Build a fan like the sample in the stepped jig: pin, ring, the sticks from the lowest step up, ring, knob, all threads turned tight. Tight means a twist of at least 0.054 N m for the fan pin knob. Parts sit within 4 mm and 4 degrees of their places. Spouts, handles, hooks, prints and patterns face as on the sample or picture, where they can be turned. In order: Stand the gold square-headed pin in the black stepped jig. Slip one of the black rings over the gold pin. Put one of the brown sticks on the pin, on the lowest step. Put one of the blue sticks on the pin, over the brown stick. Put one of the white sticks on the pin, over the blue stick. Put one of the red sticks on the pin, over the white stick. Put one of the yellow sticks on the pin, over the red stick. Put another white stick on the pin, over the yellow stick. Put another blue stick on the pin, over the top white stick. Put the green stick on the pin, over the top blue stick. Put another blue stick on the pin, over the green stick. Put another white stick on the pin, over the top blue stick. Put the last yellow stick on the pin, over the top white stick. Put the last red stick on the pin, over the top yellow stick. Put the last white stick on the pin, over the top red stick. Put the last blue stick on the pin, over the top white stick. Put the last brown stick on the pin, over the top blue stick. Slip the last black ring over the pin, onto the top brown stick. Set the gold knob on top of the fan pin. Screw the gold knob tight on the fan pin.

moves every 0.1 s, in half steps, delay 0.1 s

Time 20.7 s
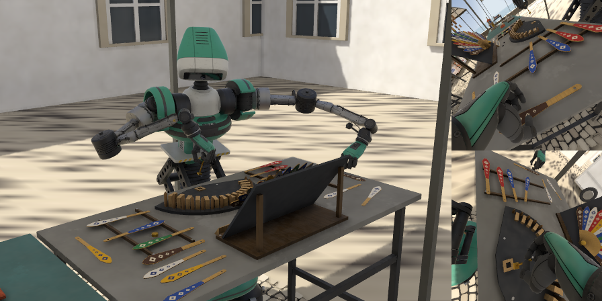C516 R473662745480598502598520498000t518537606i519553608m506544569r490541561l479540555e380637738 L629684793490599510577501564017t517475607i517431608m506457574r490460566l479461560e590615847

hold
hold
hold
hold
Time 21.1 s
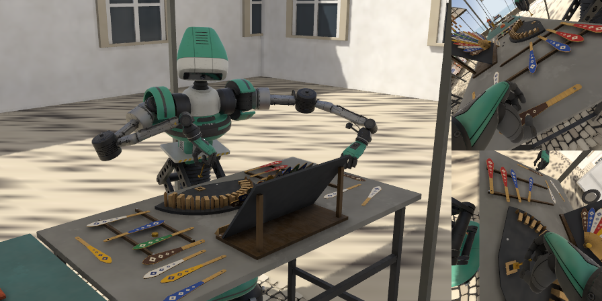C516 R473664746480598502598520499000t518537606i519553608m506544569r490541561l479540555e379637738 L629684793490599510577501564017t517475607i517431608m506457574r490460566l479461560e590615847

hold
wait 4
R498512499497498497500
R493526498496496493500
R491538496494496491500
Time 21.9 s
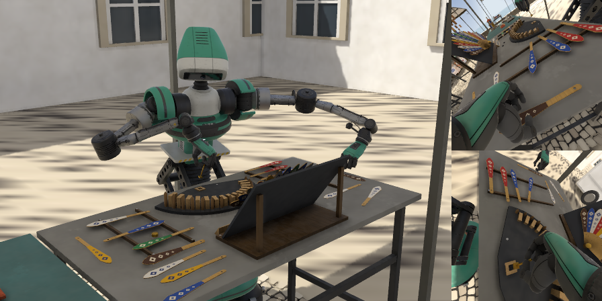C516 R473667745482598500598518500000t518537606i519553608m506544569r490541561l479540555e376636740 L629684793490599510577501564017t517475607i517431608m506457574r490460566l479461560e590615847

R492540494495496491500
R495536497496496493500
R498526499
R501516502499500498500
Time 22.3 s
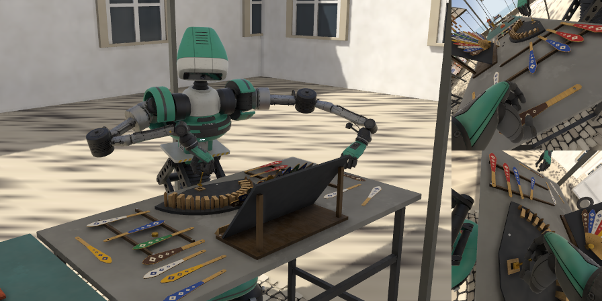C516 R472674744487599497599513502000t518537606i519553608m506544569r490541561l479540555e371635744 L629684793490599510577501564017t517475607i517431608m506457574r490460566l479461560e590615847

R500510500
R501506502
R501504502
R502502501
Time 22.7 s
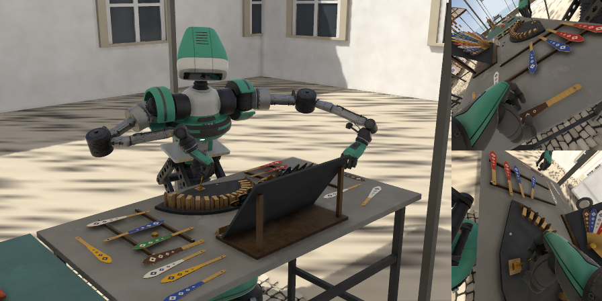C516 R472676745487599497599513502000t518537606i519553608m506544569r490541561l479540555e371635744 L629684793490599510577501564017t517475607i517431608m506457574r490460566l479461560e590615847

R504500501
R504500501499500498500
R504500499499500496500
R501500498498500494500
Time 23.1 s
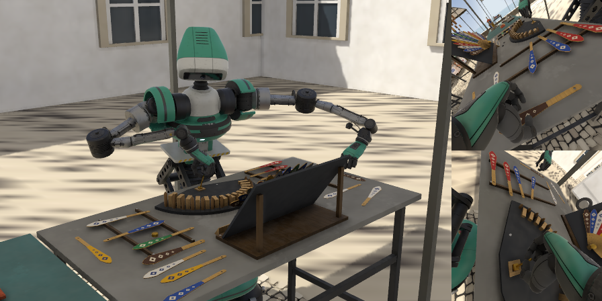C516 R473676744488599497599512502000t518537606i519553608m506544569r490541561l479540555e371635744 L629684793490599510577501564017t517475607i517431608m506457574r490460566l479461560e590615847

hold
hold
hold
R504488501500494500500
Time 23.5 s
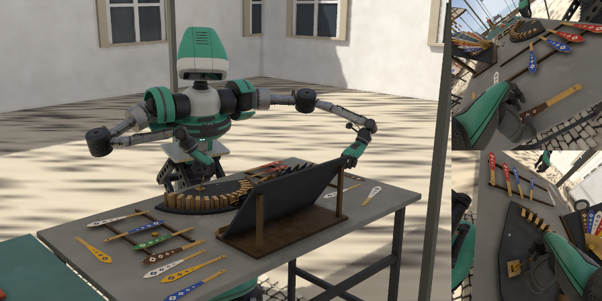C516 R473676744490599496599510502000t518537606i519553608m506544569r490541561l479540555e370635745 L629684793490599510577501564017t517475607i517431608m506457574r490460566l479461560e590615847

R504478501500482500500
R501474504499460498500
R496478507499438496500
R492480508498424492500
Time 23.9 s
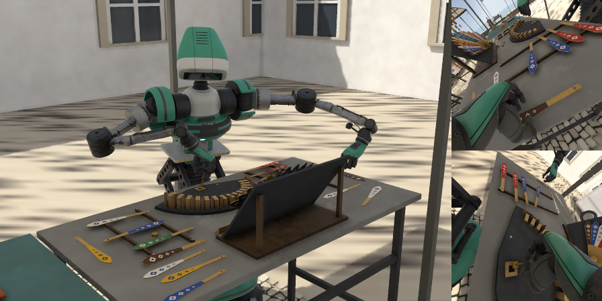C516 R474672745492600494596509527000t518537606i519552608m506544569r490541561l479540555e372635743 L629684793490599510577501564017t517475607i517431608m506457574r490460566l479461560e590615847

R491482511500422492500
R491482511500422494500
R491482511500420494500e537518477
R492484508503420495500e545518473
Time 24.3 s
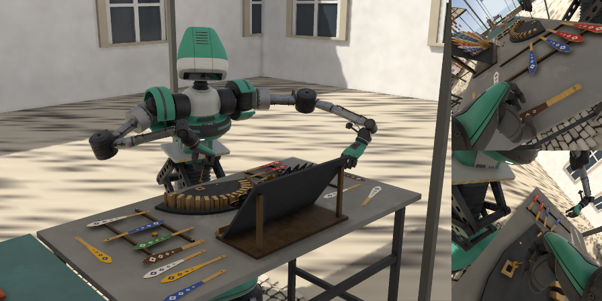C516 R472668747502600492567505574000t518537606i519552608m506544569r490541561l479540555e377638740 L629684793490599510577501564017t517475607i517431608m506457574r490460566l479461560e590615847

R492484508503420495500e551522474
R492482508503422495500
R490484509503424495500t500502500i501497498
R493486506503436497500
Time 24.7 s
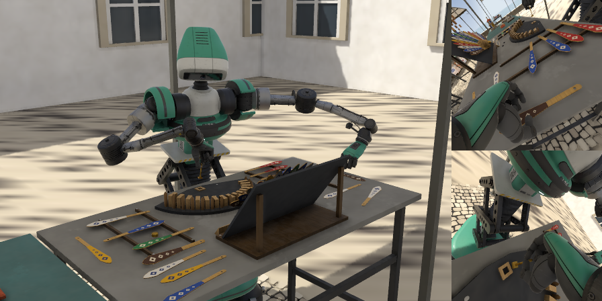C516 R471664749509600497517501598000t518537606i519552608m506544569r490541561l479540555e388642735 L629684793490599510577501564017t517475607i517431608m506457574r490460566l479461560e590615847

R495490505502452499500e538500481
R497494503502474499500e522492488
R498498501500490500500t500502499
Rt500502499
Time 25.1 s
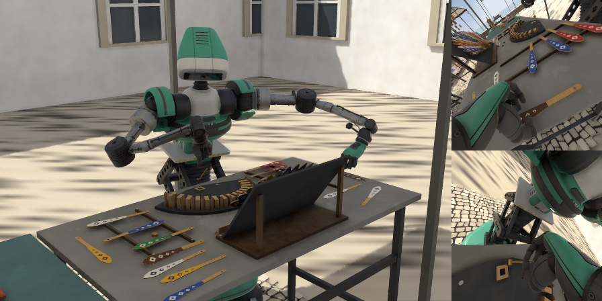C516 R470663750510599501494499600000t518538606i520550607m506544569r490541561l479540555e393642733 L629684793490599510577501564017t517475607i517431608m506457574r490460566l479461560e590615847

hold
Rt500502499
hold
hold
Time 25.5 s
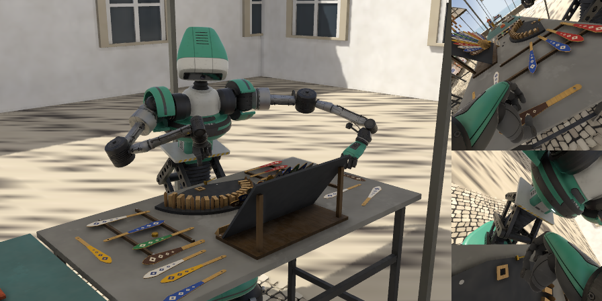C516 R470663750510599501494500600000t518538606i520550607m506544569r490541561l479540555e393642732 L629684793490599510577501564017t517475607i517431608m506457574r490460566l479461560e590615847

hold
hold
hold
hold
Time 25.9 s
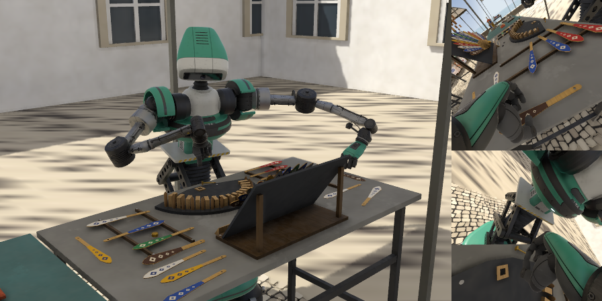C516 R470663750510599501494500600000t518538606i520550607m506544569r490541561l479540555e393642733 L629684793490599510577501564017t517475607i517431608m506457574r490460566l479461560e590615847

hold
R523498510501510502500 L500482500
R551498519501522504500 L498462501
R587498530501534504500 L500434500498500499500
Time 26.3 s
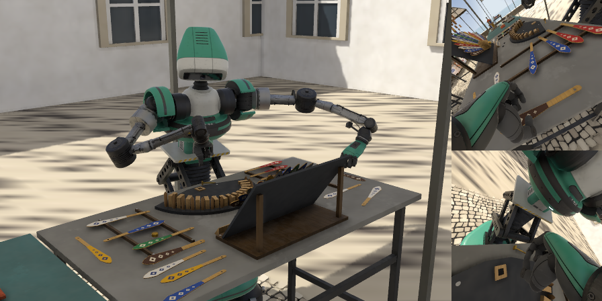C516 R475663752509600500502499600000t518538606i520550607m506544569r490541561l479540555e397643732 L628680792490599510577501564017t517475607i517431608m506457574r490460566l479461560e590614849

R612496540501544504500 L501418502497500497500
R625496547502550506500 L498416501492500494500e496470538
R629496546502554506500 L497430503489500491500
R629496546501554504500 L497448503489500489500
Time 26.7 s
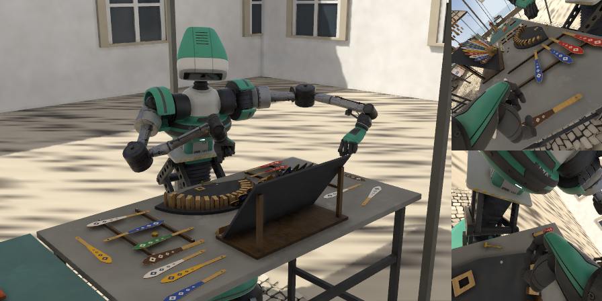C516 R499663760504600499534499594000t518538606i520550607m506544569r490541561l479540555e416646729 L628664793495600505577501564017t517475607i517431608m506457574r490460566l479461560e590609856

R627496546501552504500 L499466502489500489500
R615496541503546503500e585492506 L498482501
R598496533502540501500
R571498524502530499500 L499498498
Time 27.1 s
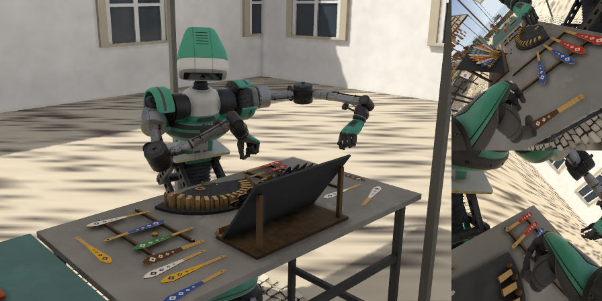C516 R522662768500600500563500578000t518538606i520550607m506544569r490541561l479540555e434645730 L628660793500600500577500564017t517475607i517431608m506457574r490460566l479461560e589608861

R546500517502520499500
R522498506499510498500
R509498502499504498500
hold
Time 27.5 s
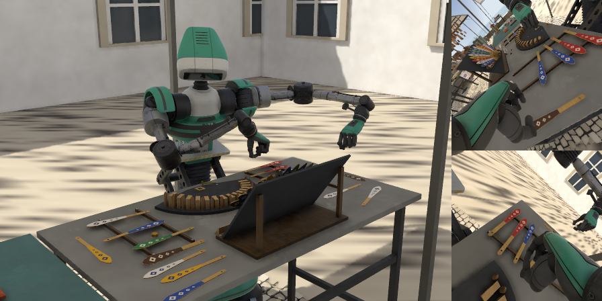C516 R529662770500600500570500572000t518538606i520550607m506544569r490541561l479540555e439644731 L628660793500600500577500564017t517475607i517431608m506457574r490460566l479461560e589608861

R498500501
B500500499
B497500492
B492501479
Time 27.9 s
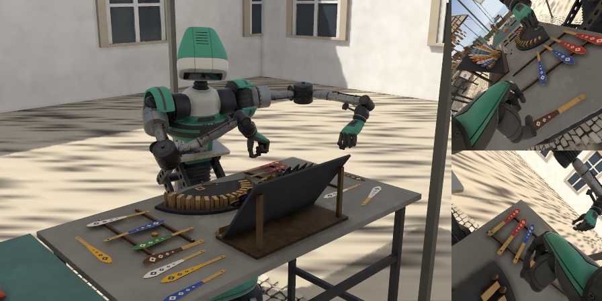C516 R528662770500600501570500571000t518538606i520550607m506544569r490541561l479540555e438645732 L628660792500600500577500564017t517475607i517431608m506457574r490460566l479461560e589608860

B487501463
B482502448
B478502437
B475503429
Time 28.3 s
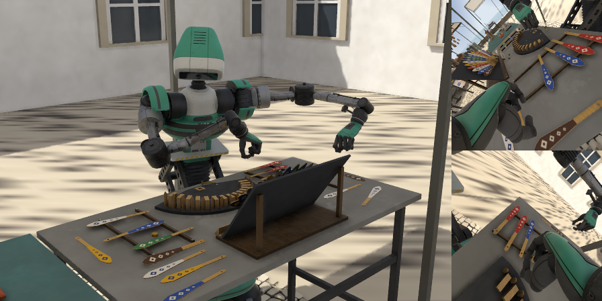C516 R516662768500600501579500561000t518538606i520550607m506544569r490541561l479540555e422645742 L618660776500600500585500553017t517475607i517431608m506457574r490460566l479461560e589608849

B474503426
B474504425
B475504429
B478503436
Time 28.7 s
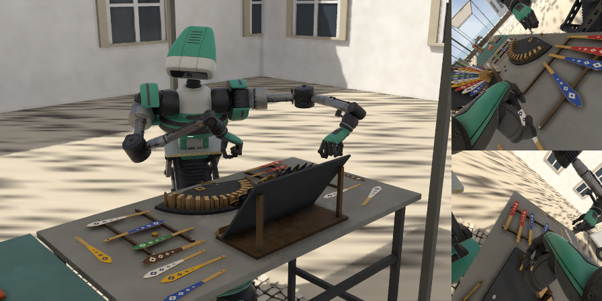C516 R498662768500600500590500543000t518538606i520550607m506544569r490541561l479540555e400645763 L599660755500600500594500533017t517475607i517431608m506457574r490460566l479461560e586608832

B482502446
B486501459
B491501475
hold
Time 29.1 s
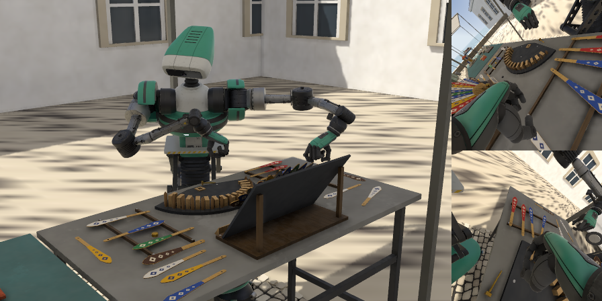C516 R487662770500600500595499532000t518538606i520550607m506544569r490541561l479540555e390645777 L586660744500600500598500522017t517475607i517431608m506457574r490460566l479461560e583608823

hold
hold
hold
hold
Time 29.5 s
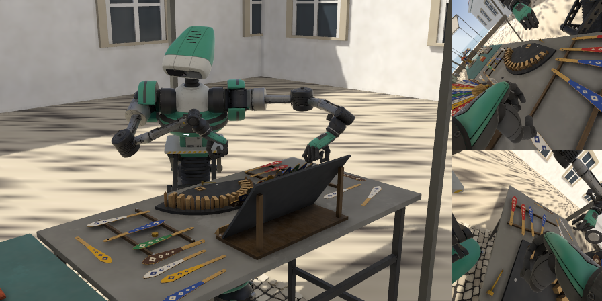C516 R488662770500600501595500531000t518538606i520550607m506544569r490541561l479540555e390645777 L586660743500600500598500521017t517475607i517431608m506457574r490460566l479461560e583608823

hold
hold
hold
R497524497
